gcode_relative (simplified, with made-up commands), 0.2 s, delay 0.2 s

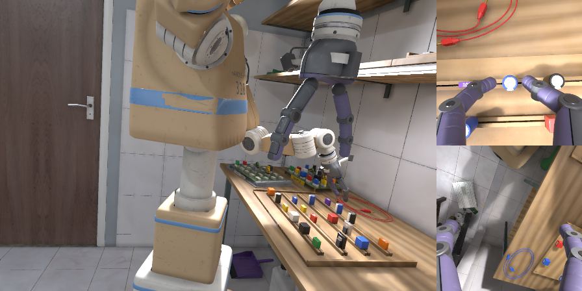R 241 -343 1139, 0 0 -100, 77 64 0, 126, tips 0 -74 146, 0 74 147. L 486 253 888, 49 16 -86, 31 -95 0, 32, tips 0 25 146, 0 -24 147. Base. Camera 158 -745 1204, -14 97 -19, 98 16 11

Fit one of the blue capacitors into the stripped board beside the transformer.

T2 G91 G1 X-0.3 Y0.5 Z-12.9
